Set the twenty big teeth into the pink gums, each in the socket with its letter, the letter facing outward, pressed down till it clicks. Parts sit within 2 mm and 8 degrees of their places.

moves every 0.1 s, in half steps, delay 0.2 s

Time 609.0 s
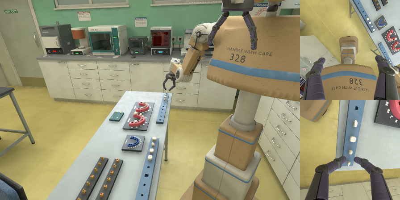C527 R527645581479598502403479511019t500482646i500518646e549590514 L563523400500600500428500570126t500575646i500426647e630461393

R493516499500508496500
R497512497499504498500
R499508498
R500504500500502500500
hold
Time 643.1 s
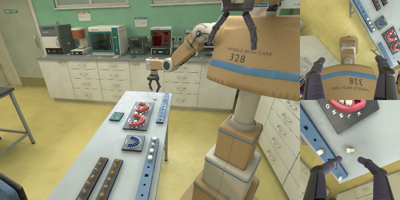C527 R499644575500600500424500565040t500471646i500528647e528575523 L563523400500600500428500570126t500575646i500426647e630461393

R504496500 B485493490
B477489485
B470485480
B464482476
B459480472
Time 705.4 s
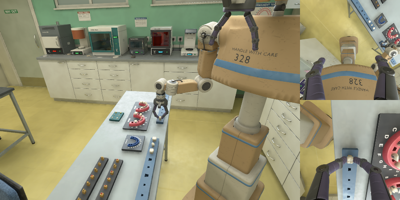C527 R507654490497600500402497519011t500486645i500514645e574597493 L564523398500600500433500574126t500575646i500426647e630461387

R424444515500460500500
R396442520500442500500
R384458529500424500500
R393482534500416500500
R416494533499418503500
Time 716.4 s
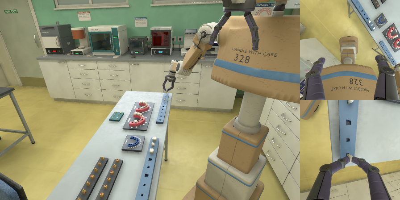C527 R526650591475597505405474517001t500492645i500510646e549584521 L564523398500600500433500574126t500575646i500426647e630461387

R455464413498484501500
R449486400498480501500
R448498396498480501500
R447498394498480501500
R448498396498480501500
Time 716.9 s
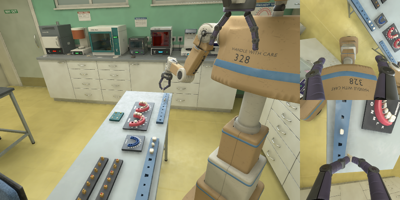C527 R515641570475597502403475503001t500492645i500510646e551592503 L564523398500600500433500574126t500575646i500426647e630461387

R448498396498480501500
R448498396498480501500
R449498398498480501500
R448498396499480503500
R449498398499480503500
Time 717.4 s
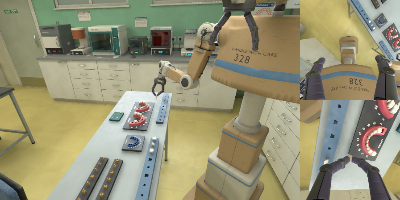C527 R500641542476597497404475486001t500492645i500510646e555595489 L564523398500600500433500574126t500575646i500426647e630461387

R448498396498480501500
R449498400498480501500
R455498408498482501500
R458498416498484501500
R466500430499486503500
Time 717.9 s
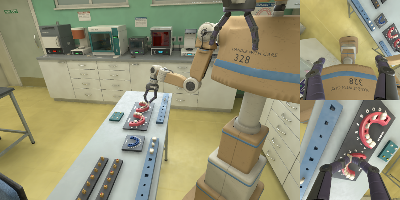C527 R486642515476597493408475469001t500492645i500510646e556595483 L564523398500600500433500574126t500575646i500426647e630461387

R473502446499490503500
R483506459498492501500
R489508474
R494508485498498501500
R499506492498498501500
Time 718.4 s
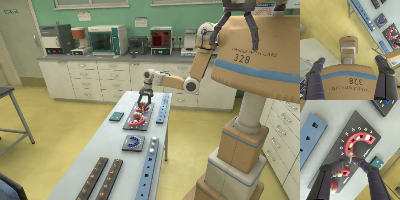C527 R478643499477597490412475460001t500492645i500510646e554595480 L564523398500600500433500574126t500575646i500426647e630461387

R500502496
hold
hold
hold
R505504502496496510500
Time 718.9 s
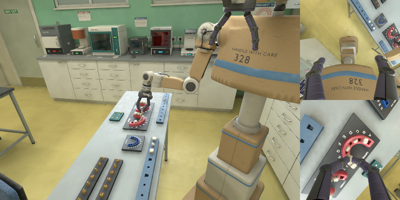C527 R477645497477597489412475459001t500492645i500510646e553594479 L564523398500600500433500574126t500575646i500426647e630461387

R508512503493494520500
R509516501494494516500
R508516499
R504512500501500502500
R503506501
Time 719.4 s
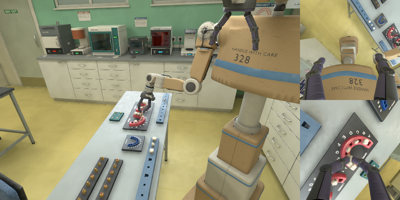C527 R477649497468593484417464457001t500492645i500510646e553593470 L564523398500600500433500574126t500575646i500426647e630461387

R503500501
hold
hold
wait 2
R503498501
R503498503
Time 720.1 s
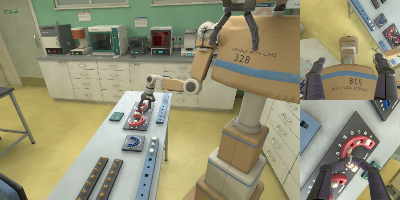C527 R477650498468593484417464457001t500492645i500510646e553593470 L564523398500600500433500574126t500575646i500426647e630461387

R502502504
R501508502
R501514502
R502518499
R504520498e490494491
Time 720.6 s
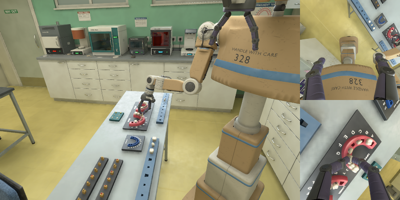C527 R477652498468593484417464457001t500492645i500510646e553593470 L564523398500600500433500574126t500575646i500426647e630461387

R504520500e491494493
R504514500
R504516498t500523487
R502516499
Rt500523486
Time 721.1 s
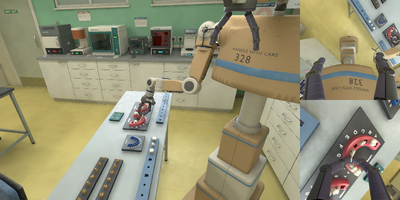C527 R477656498467593484417464457001t500493644i500511646e551591469 L564523398500600500433500574126t500575646i500426647e630460388

R502506499
R502496499
R504490498
R504488500
R506488500
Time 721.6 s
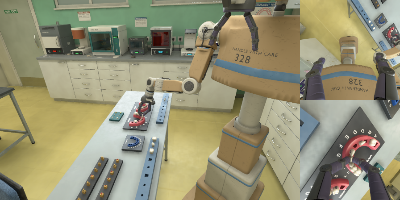C527 R477655498468593484417464457001t500493644i500511646e551592469 L563523398500600500433500574126t500575646i500426647e630461388

hold
hold
hold
hold
R503494501
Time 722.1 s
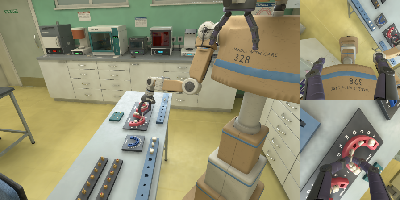C527 R477654498468593484417464457001t500493644i500511646e552592469 L564523398500600500433500574126t500575646i500426647e630460387

hold
hold
hold
hold
R502500499
R502504499t500519489i500470483
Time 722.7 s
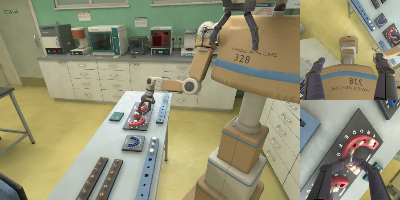C527 R477654498468593484417464457001t500493644i500511646e552592469 L564523398500600500433500574126t500575646i500426647e630460387

Rt500507497i500489496
Rt500499500i500501500
Rt500497500i500503500
R504496500
hold
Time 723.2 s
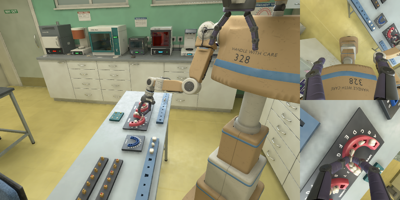C527 R477655498468593484417464457005t500491645i500513647e552592469 L564523398500600500433500574126t500575646i500426647e630460387

R502496499502500499500
R497494499507500486500t500497501
R497492499511500476500t500496501i500501500
R502496499509500479500t500496501
hold
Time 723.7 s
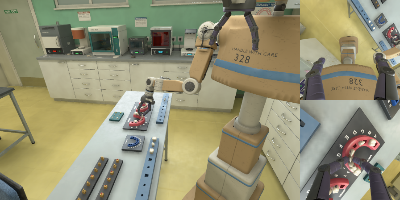C527 R477654498474596488415472456009t500488645i500514646e552593476 L564523398500600500433500574126t500575646i500426647e630460387

R504496498
Rt500504500i500496500
hold
Rt500504500i500496500
Rt500504500i500496500
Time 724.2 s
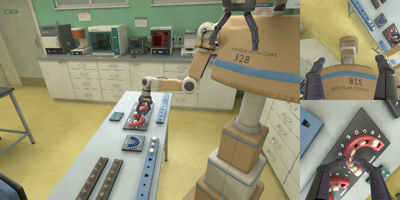C527 R477654498480598490413478456009t500487646i500513646e551593479 L564523398500600500433500574126t500575646i500426647e630460387

Rt500504500i500501500
Rt500503499i500494498
Rt500513493i500478488
Rt500522487i500464478
Rt500525484i500462474
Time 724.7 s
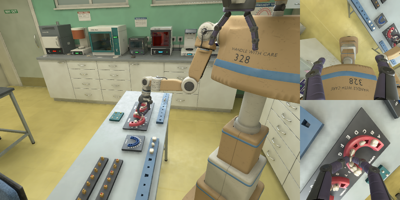C527 R477654498480598490413478456003t500491646i500511646e551593478 L564523398500600500433500574126t500575646i500426647e630460387

Rt500524485
hold
Rt500523486
hold
hold
R504490500
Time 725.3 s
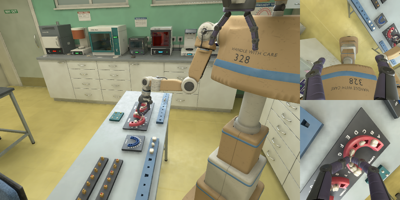C527 R477654498480598490413478456000t500493644i500510646e551593478 L564523398500600500433500574126t500575646i500426647e630460387

R504486500
R504494500
R504504500
R504512498
R504514500
R504516500
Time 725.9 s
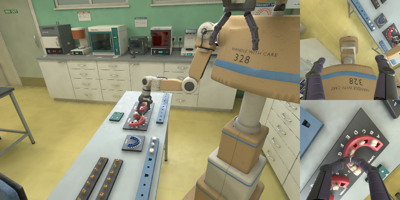C527 R477654498480597490413478456000t500493644i500510646e551593478 L564523398500600500433500574126t500575646i500426647e630460387

R504522500
R504522500
R504518500501500497500
R504506500
R504496500
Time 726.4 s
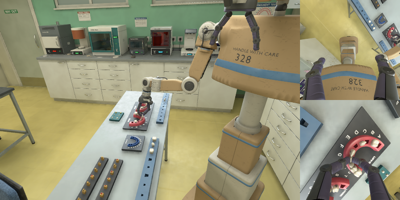C527 R477655498479597490413477456000t500494644i500510645e550593478 L564523398500600500433500574126t500575646i500426647e630461388

R504490500
R504488500
R504488500
R504488500
hold
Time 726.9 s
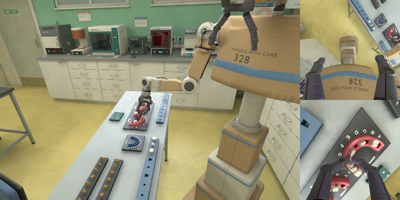C527 R477655498481598490413478456000t500493644i500510646e551594478 L563523398500600500433500574126t500575646i500426647e630460387

hold
Rt500525485i500464475
hold
Rt500519489i500472483
R503494501t500507497i500490496
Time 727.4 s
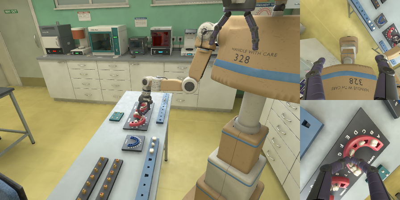C527 R477654498480598490413478456000t500493645i500508646e552594479 L564523398500600500433500574126t500575646i500426647e631460387

Rt500499500i500501500
R502484499t500497500i500503500
R503470503t500495499i500505499
R506458515500504500500t500493500i500506500
R511454532500508500500t500493501i500506501
R520468557498514501500
R530488581498520501500i500503501
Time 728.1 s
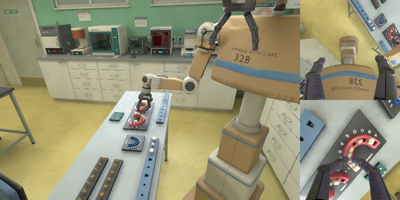C527 R478648500480598491412478457011t500486645i500513646e552594482 L564523398500600500433500574126t500575646i500426647e630460387

R541496598498526501500
R554498612501530502500
R565498614501530502500
R572496609501532502500
R579496601501532502500
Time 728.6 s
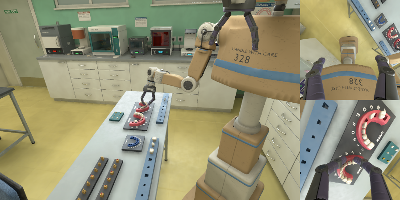C527 R487645525477597494406476477017t500483646i500517647e553594486 L564523398500600500433500574126t500575646i500426647e630460387

R585498594501532502500
R584498582503530501500
R579498569502526499500
R567500552502520499500
R558506541500518500500
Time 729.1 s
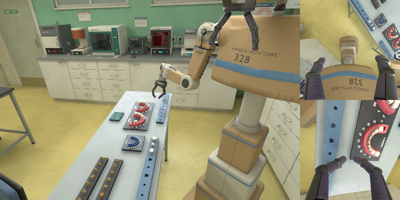C527 R508645550474596501404474504017t500483646i500517647e554595490 L564523398500600500433500574126t500575646i500426647e630460387

R543512525500514500500
R530514515502508499500
R519512509502504499500
R510508504
R505504502500502500500
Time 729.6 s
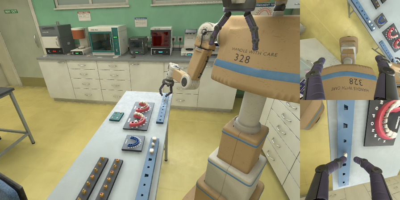C527 R520648558474596504405473516017t500483646i500517647e554594491 L564523398500600500433500574126t500575646i500426647e630460387

R505500502
hold
hold
hold
R504506498502500499500
R504516498
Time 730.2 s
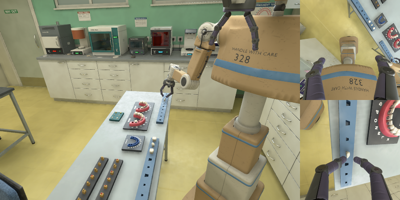C527 R521650559474596505405473517017t500483646i500517647e553594491 L564523398500600500433500574126t500575646i500426647e630460387

R504524500
R503524501500502500500
R502518499
R504510498t500504500i500495500
R504504500
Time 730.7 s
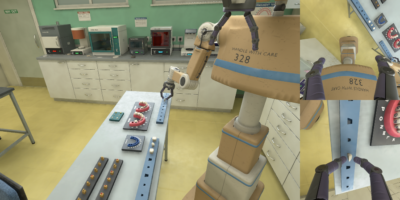C527 R521656559474596505405474518017t500483646i500517647e551594490 L564523398500600500433500574126t500575646i500426647e630460387

Rt500504500i500495500
Rt500504501i500495500
Rt500504501i500495500
Rt500504498i500492497
Rt500514492i500477487
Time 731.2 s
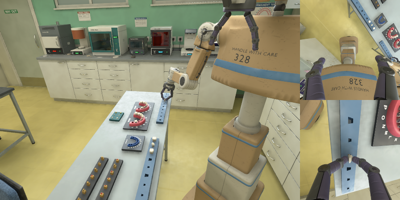C527 R521656559474596505405474518007t500488647i500512648e551594490 L564523398500600500433500574126t500575646i500426647e630460387

Rt500523486i500464476
R502494499t500526484i500462474
R502482499
R503468497
R497458488t500524486
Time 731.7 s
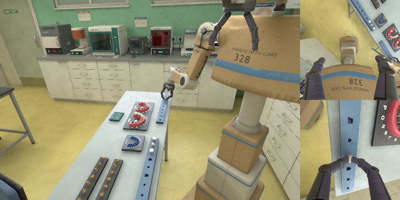C527 R521655559474597506405474518002t500490645i500509646e552594490 L564523398500600500433500574126t500575646i500426647e630460387

R487450475500502500500
R475446456500504500500
R462446436498504501500e547510493
R450466417498506501500
R443486405498508501500
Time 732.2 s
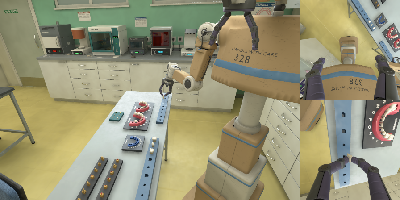C527 R515643550475597507405474520002t500490645i500509646e561596488 L564523398500600500433500574126t500575646i500426647e630461387

R440496399498508501500
R440498397499508503500
R439498400499506503500
R438496398499506503500
R440496397498508501500
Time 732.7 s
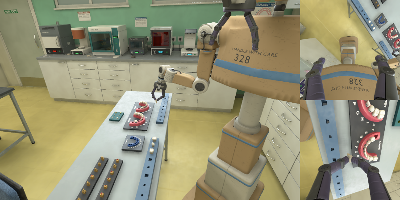C527 R499641523476597509407474527002t500490645i500509646e571597490 L564523398500600500433500574126t500575646i500426647e630461387

R441496401496508502500
R447496410497506503500
R453496418499506503500
R460498430498506501500
R466502445498504501500
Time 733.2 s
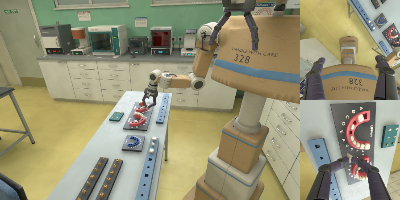C527 R484642498476597510409474533002t500490645i500509646e562595498 L563523398500600500433500574126t500575646i500426647e630461387

R475504461
R484508472499502503500
R493508483
R498504490
hold
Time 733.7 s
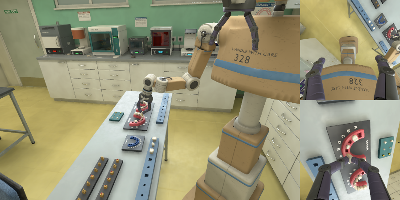C527 R478645488476597511410474536002t500490645i500509646e555595494 L564523398500600500433500574126t500575646i500426647e630460387

hold
R502496499
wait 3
R505504502501500502500
R506512504502498504500
R506516500
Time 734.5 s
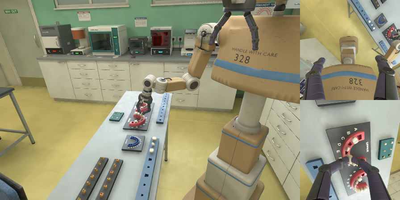C527 R477645488476596510410474536002t500490645i500509646e556595493 L564523398500600500433500574126t500575646i500426647e630461387

R506514498
R504508498501500502500
R502504499
R503500501
R503498501
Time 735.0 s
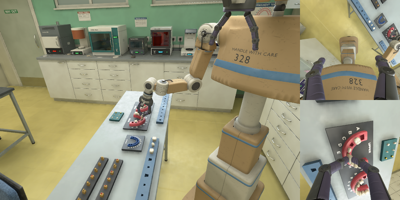C527 R478649488474596511411472535002t500490645i500509646e558596490 L564523398500600500433500574126t500575646i500426647e630461387

hold
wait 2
R504498500
R505500502
R504504505
R503508503
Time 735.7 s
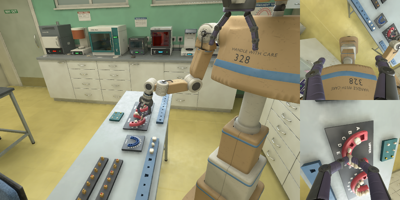C527 R478650488474596511411472535002t500490645i500509646e558596490 L564523398500600500433500574126t500575646i500426647e630461387

R502514499
R502518499
R502520499e499500472
R504518498
R504516498
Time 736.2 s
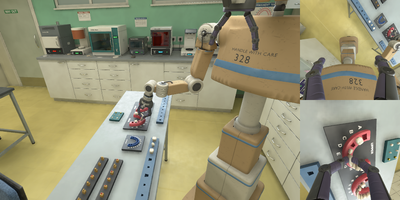C527 R478654489474596511411472535002t500490645i500509646e559596485 L564523398500600500433500574126t500575646i500426647e630461387

R504518500500500500500
R504518500
R504514500
R503506501
R503496501
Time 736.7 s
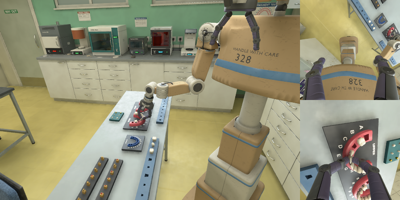C527 R478656488472596511411470535002t500492644i500511646e559596484 L564523398500600500433500574126t500575646i500426647e630461388

R503490501
R504488500
R504488500
Rt500525485
hold
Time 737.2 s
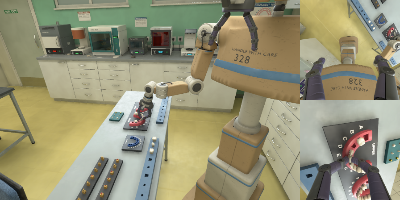C527 R478655489474596511411472535002t500491644i500509646e559596485 L563523398500600500433500574126t500575646i500426647e630461387

hold
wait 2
R502492499t500513493i500480490
Rt500501500i500499500
R504480498t500498500i500502500
R503468497t500497500i500504500
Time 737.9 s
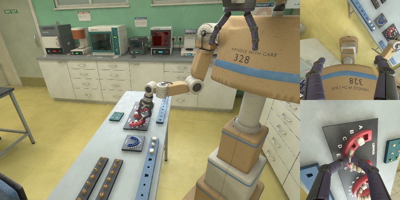C527 R478655489474596511411471535003t500490645i500509646e559596485 L564523398500600500433500574126t500575646i500426647e631460387

R506456489499498498500t500494500i500508500
R511454474498496494500t500494501i500508501
R520468450497494493500t500492501i500510501
R528484427495492489500t500494501
R535494407494492485500t500495500
